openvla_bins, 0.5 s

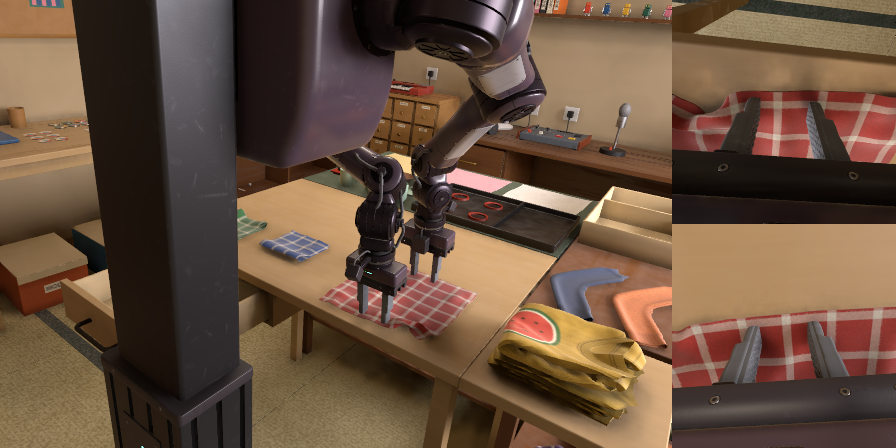R 206 114 1136, 1 88 48, 81 28 -52, 41. L 77 175 973, 1 88 48, -80 -28 53, 41. Base. Camera 1332, 6 -92 -39

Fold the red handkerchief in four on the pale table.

127 128 126 128 129 129 72 127 130 127 128 126 127 73 128 128 128
